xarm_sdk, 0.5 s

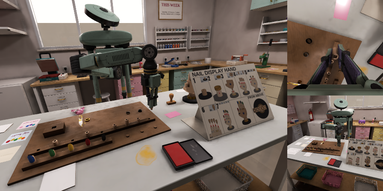R 702 113 112, -3 0 -100, 94 33 -3, 15. Base. Camera 1282 -126 378, -89 31 -34, 34 94 -6
arm.set_servo_cartesian([702.2, 112.6, 112.2, -178.4, -0.6, 109.3])
arm.set_gripper_position(106)
base.move(0.0, 0.0, 0.0)

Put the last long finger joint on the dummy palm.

arm.set_servo_cartesian([666.9, 203.1, 191.6, -178.9, -0.5, 110.2])
arm.set_gripper_position(1)
